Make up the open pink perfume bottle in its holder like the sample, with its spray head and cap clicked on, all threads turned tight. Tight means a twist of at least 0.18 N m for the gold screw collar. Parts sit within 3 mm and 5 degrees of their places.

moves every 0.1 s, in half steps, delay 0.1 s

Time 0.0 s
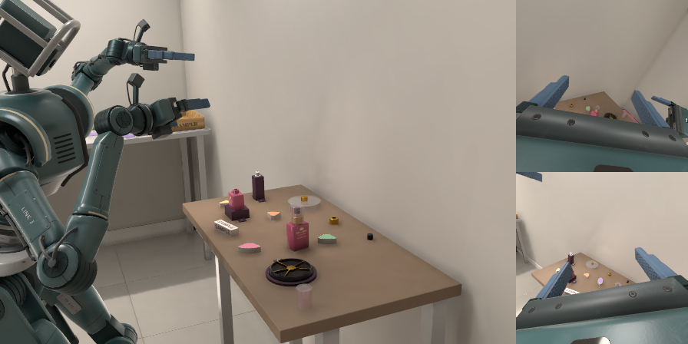C516 R456552556562507578573456447110e406607468 L445523627594507467467489406110e350542703

hold
B503502502
B512508509
B525516518
B537524526
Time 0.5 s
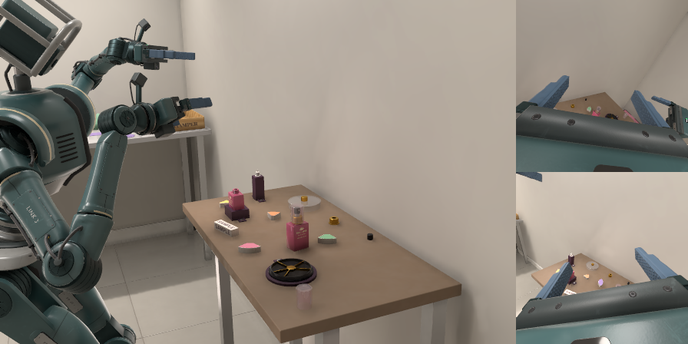C516 R458552559560507579573456448110e408606470 L447523630595507468469490406110e351542704

B545530531
B550533535
B552535537
B551534537
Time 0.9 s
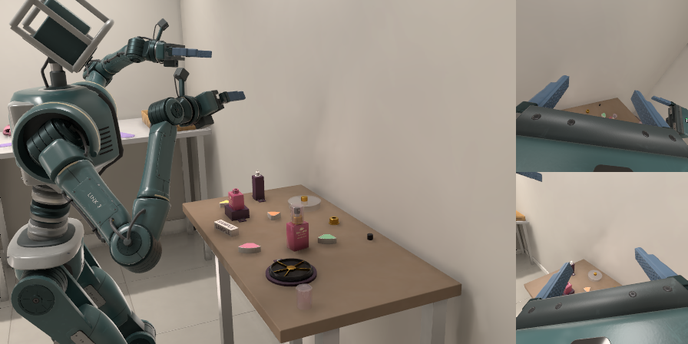C516 R477552584553507585578456455110e433607489 L459523654597507477478490403110e355542717

B546530533
B538525527
B527518519
B514510511
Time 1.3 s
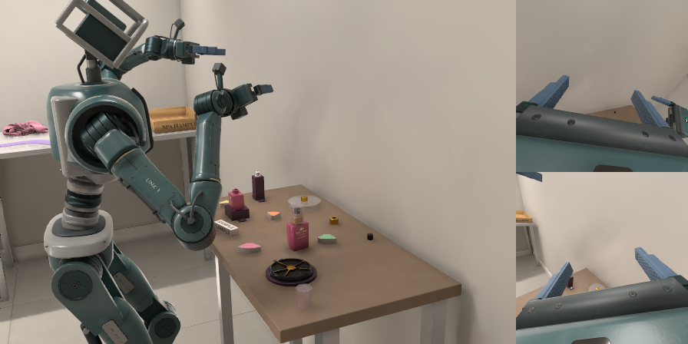C516 R493553610545507589582456462110e459607512 L469523678599507486486489402110e360542732

hold
hold
hold
hold
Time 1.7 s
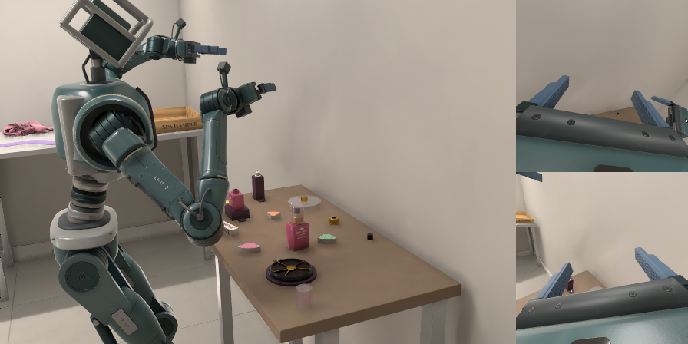C516 R494552612544507590582456463110e463607517 L469523680599507487488489401110e360542735

hold
hold
hold
R497514519494500506460
R493532539490502515460
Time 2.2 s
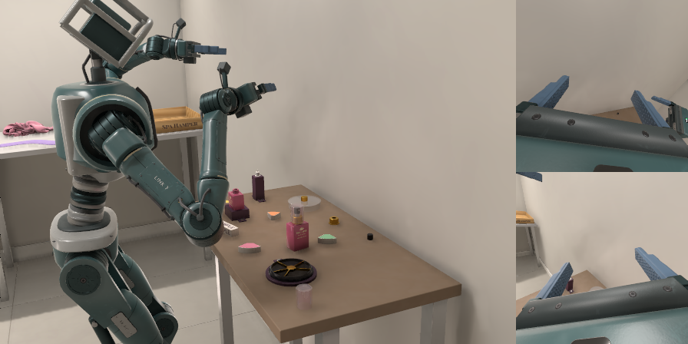C516 R494552613544507590582456463110e463607517 L469523680599507487488489401110e360542735

R487552561483504523460
R483566577478506529460
R483574586475508534460
R482578588475508534464
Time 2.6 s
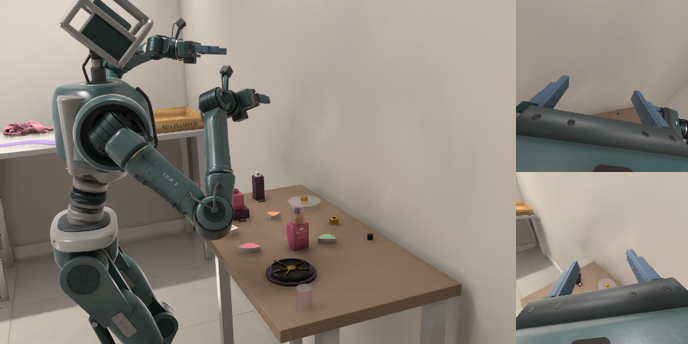C516 R492562624544523587587465466078e469606528 L469523681599507487488489401110e360542735

R482578588473510533500
R480576587473512533500
R479576589473512533500
R480576587474514531500
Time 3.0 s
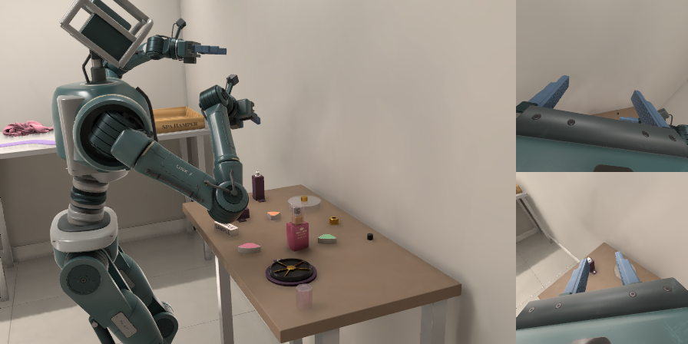C516 R488578642541549577591480464042e475604549 L469523681599507487488489401110e360542735

R479576584472516530500
R479576584472516530500e498472592
R485576578473516529500e498468580
R494576570474516527500e501460566
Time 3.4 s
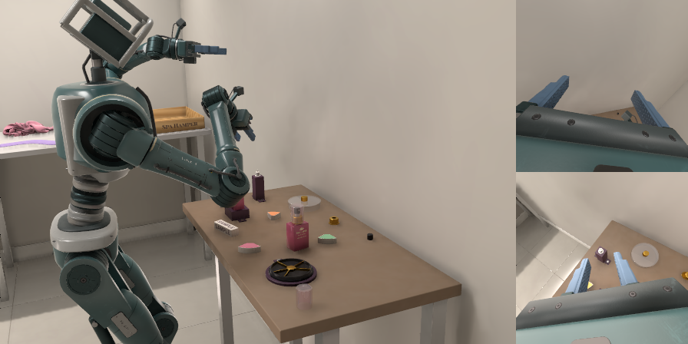C516 R484594661534571561590493457042e475601569 L469523681599507487488489401110e360542735

R503566549480514521500e496472550
R508550532485512515500e494486533
R504530514
hold
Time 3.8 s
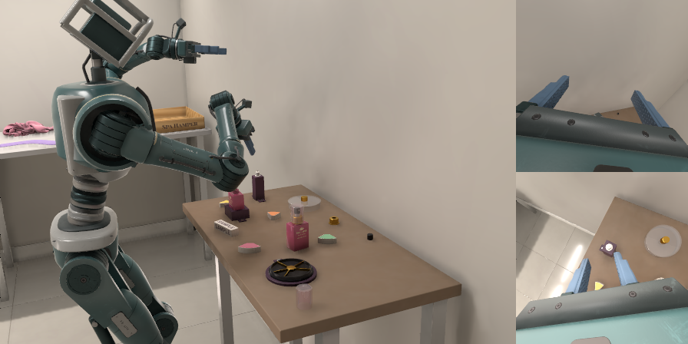C516 R484608672528585545585499448042e474595581 L469523681599507487488489401110e360542735

R501500498500500500500
hold
R504502502
R511516506
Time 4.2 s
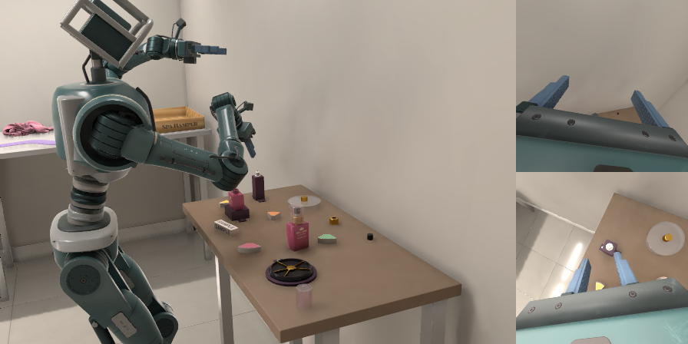C516 R484609672527586544585500447042e474595581 L469523681599507487488489401110e360542735

R520530509
R527542512
R529548513
R526550514
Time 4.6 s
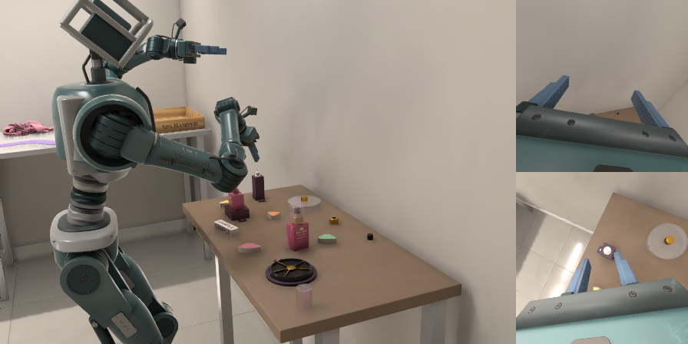C516 R488614674527585544585500447042e473597581 L469523681599507487488489401110e360542735

R523546517500500500486
R518538517
R512530516
R506518510
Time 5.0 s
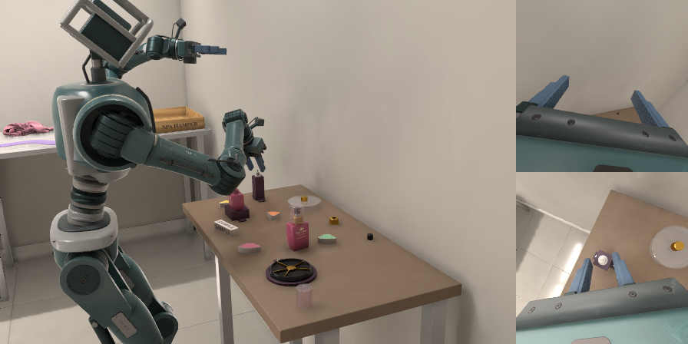C516 R492624677527586544585500447031e472599582 L469523681599507487488489401110e360542735

hold
hold
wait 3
R498502499
R498502499500500500482
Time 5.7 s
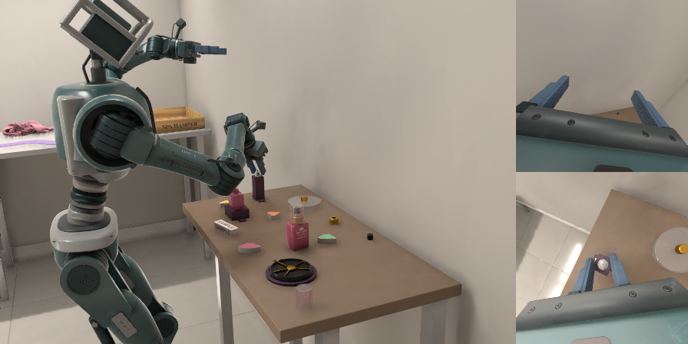C516 R493626679527586544585500447028e471599583 L469523681599507487488489401110e360542735

R498502499
hold
hold
R500496500
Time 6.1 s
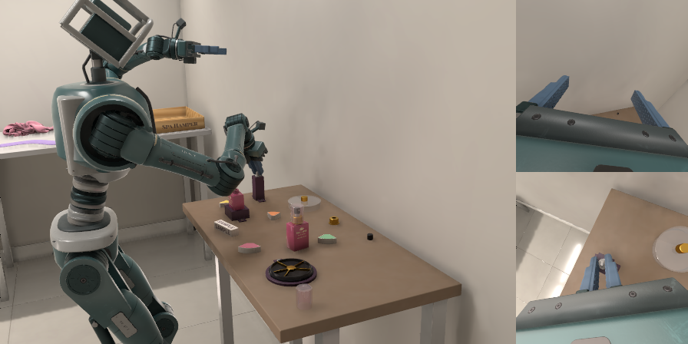C516 R493627678527586544585500447012e471599582 L469523681599507487488489401110e360542735

R500474500
R500446500500500500497
R499416502
R496400498e513456518
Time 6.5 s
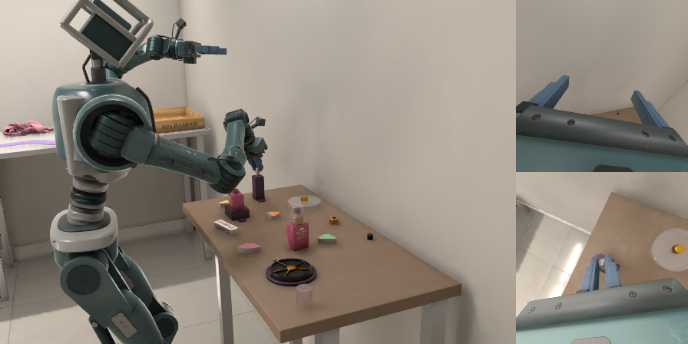C516 R493622678527586544585500447012e472597583 L469523681599507487488489401110e360542735

R483404484500502500500e511466508
R466422466500504500500e513478493
R446460444500506500500e521488466
R430492428500506500500e520504450
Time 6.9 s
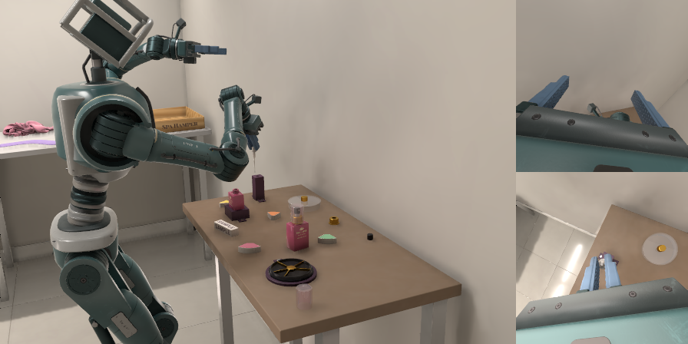C516 R489603675528585544584500446011e475590584 L469523681599507487488489401110e360542735

R425512421499506502500e522500442
R424512425499506502500e526484444
R440508438499506502500e520480459
R456506456e514482474
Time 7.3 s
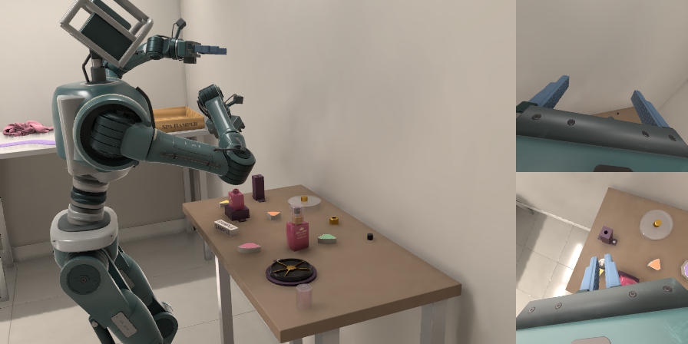C516 R475602660530585543582500443011e480589573 L469523681599507487488489401110e360542735

R477504476
hold
hold
hold
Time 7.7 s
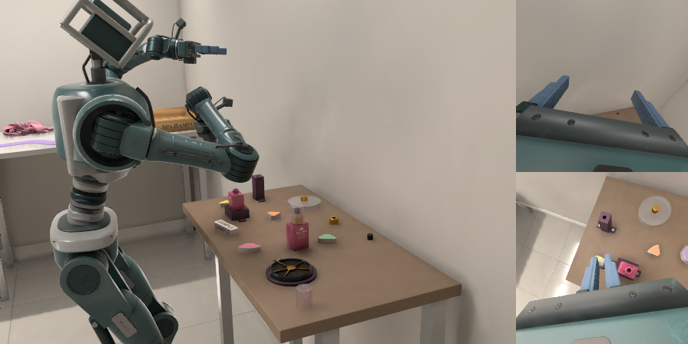C516 R469602654530585542581500441011e482586569 L469523681599507487488489401110e360542735

hold
R508500481
R518500462
R528500444
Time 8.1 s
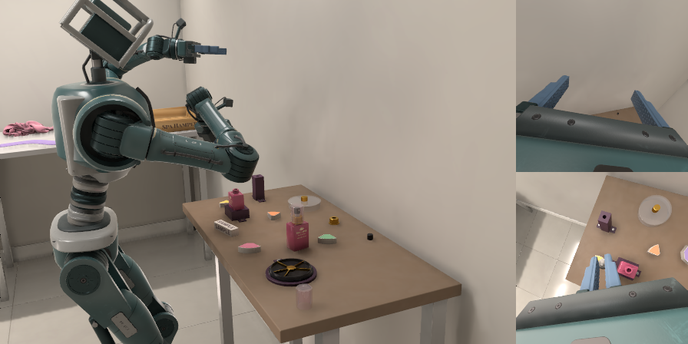C516 R469603654530586542581501442011e482587568 L469523681599507487488489401110e360542735

R530500441
R524500452
R518502467
R509512484
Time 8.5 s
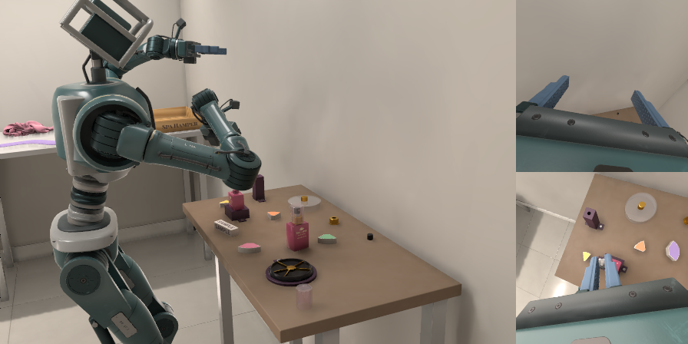C516 R475602642530585542581501442011e483588556 L469523680599507487488489401110e360542735

R503522495
R500540500
R500554500
R500564500
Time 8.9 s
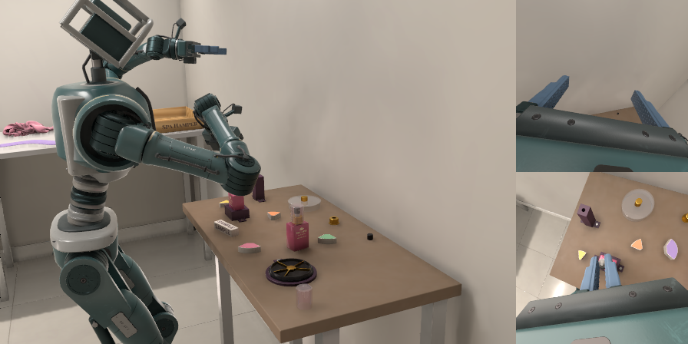C516 R476607640530586542581500442011e483590552 L469523681599507487488489401110e360542735

R500564500
R500556500
R500544500
R500534500
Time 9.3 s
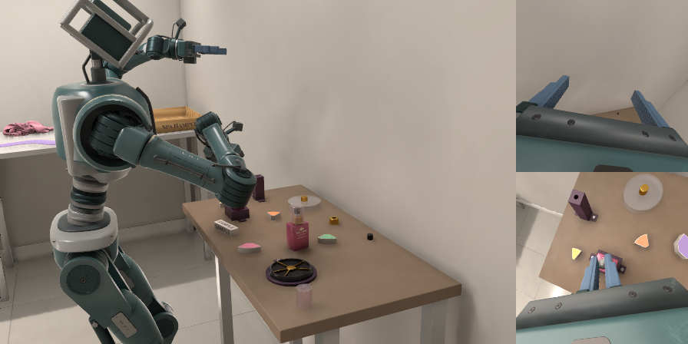C516 R476620640530586542581500442011e480596549 L469523681599507487488489401110e360542735

R501526498
R501514498
hold
hold
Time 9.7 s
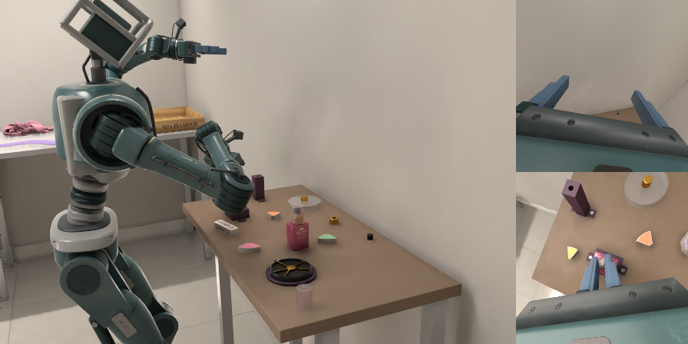C516 R476625640530586542581500442011e478599547 L469523681599507487488489401110e360542735

R500502500500502500517
hold
R499502502500500500500
hold
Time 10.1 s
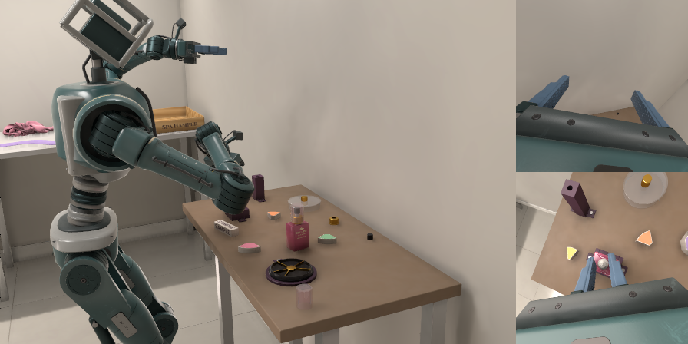C516 R476625640530585542581500441027e478599547 L469523681599507487488489401110e360542735

R498496499500500500526
R494480490
R490460481498496499500
R499438472486482497500
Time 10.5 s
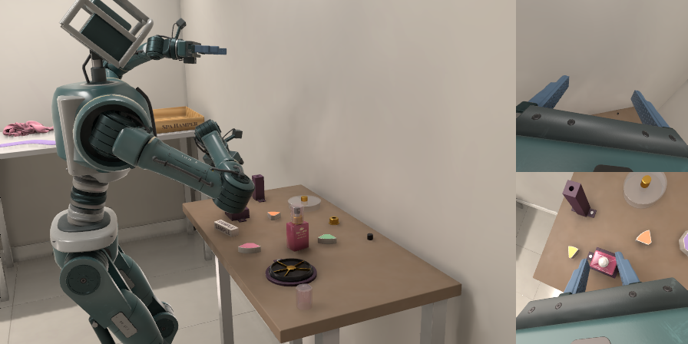C516 R475624639530586542581500441046e479599547 L469523681599507487488489401110e360542735

R516432466475468496500
R549458463471460496500
R579496463472458496500
R594522464474462497500
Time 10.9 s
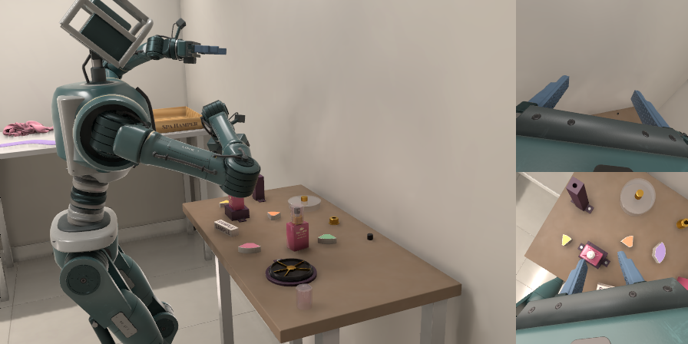C516 R481613631524591534592489462054e483588545 L469523681599507487488489401110e360542735

R597532468478464499500
R596534470479464500500
R597534468480464498500
R595532467480464498500
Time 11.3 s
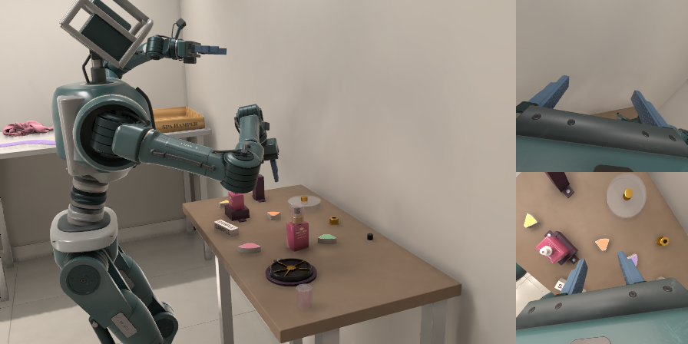C516 R501619625517596524598485489054e484584539 L469523681599507487488489401110e360542735

R595532467481464501500
R594532469482462504500
R596532470483462502500
R596530470483462502500
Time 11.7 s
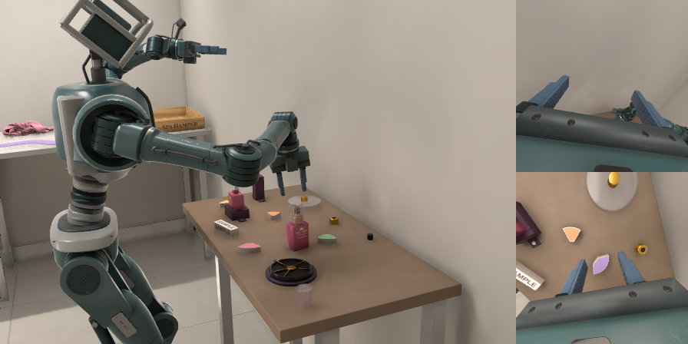C516 R518625619511598516598487513054e485581541 L469523681599507487488489401110e360542735

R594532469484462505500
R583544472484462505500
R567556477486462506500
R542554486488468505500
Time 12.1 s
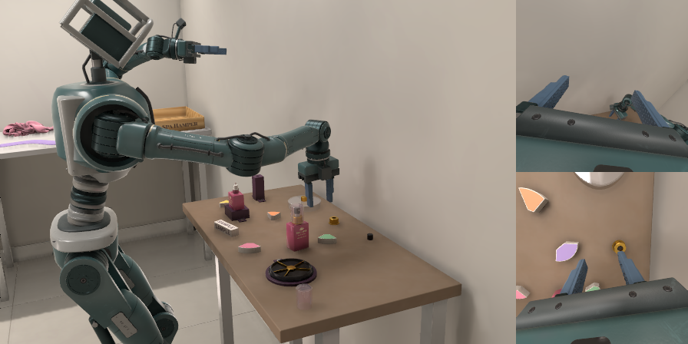C516 R539635612503600505590495544054e486578552 L469523681599507487488489401110e360542735

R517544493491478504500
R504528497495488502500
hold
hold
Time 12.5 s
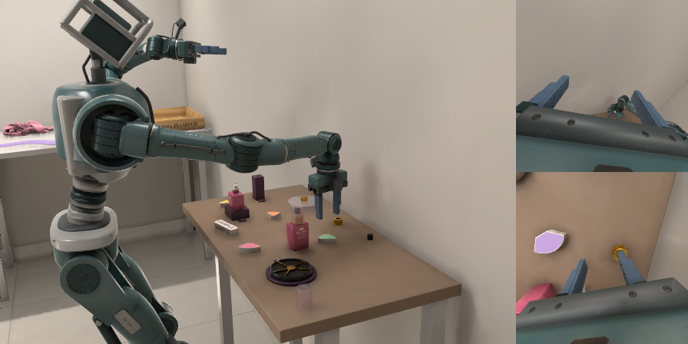C516 R543642610499600500583500556054e485579563 L469523681599507487488489401110e360542735

hold
hold
B501495504
B503488510
B505479517
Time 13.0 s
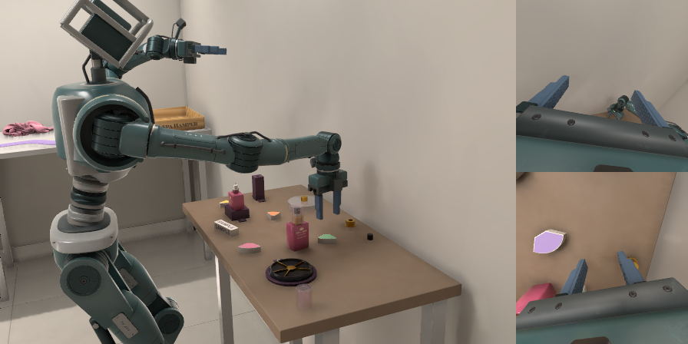C516 R543642611500600500583500556054e485579563 L469523681599507487488489401110e360542734

B508473522
B509469525
B509469525
B508472523
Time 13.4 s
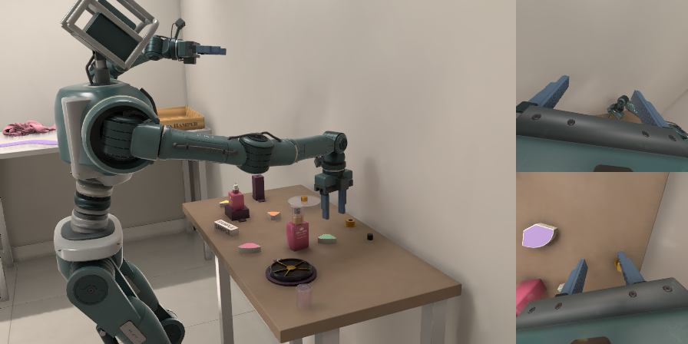C516 R548642611500600500579500561054e493579560 L470523676600507493494489401110e358542724

B507477519
B504485513
B502493506
hold
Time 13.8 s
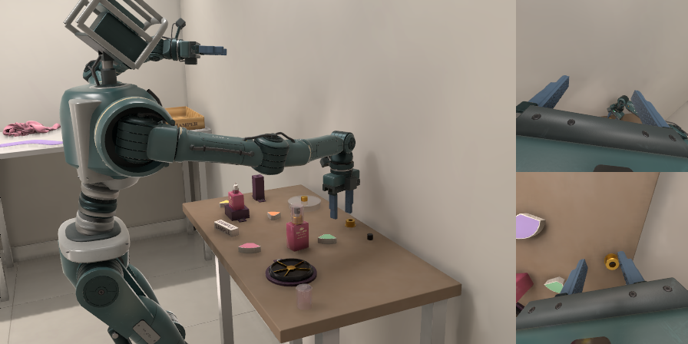C516 R552642611500600500576500565054e501579558 L471523672600507498499489401110e357542713

hold
hold
hold
hold
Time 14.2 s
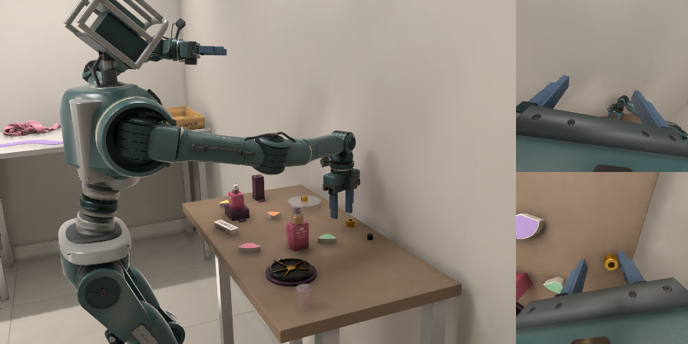C516 R553642612500600500576500565054e501579558 L471523672600507499499489401110e356542713

hold
R503502499500480500500
R508504498500456500500
R513506498500432500500
R514508496500416500500
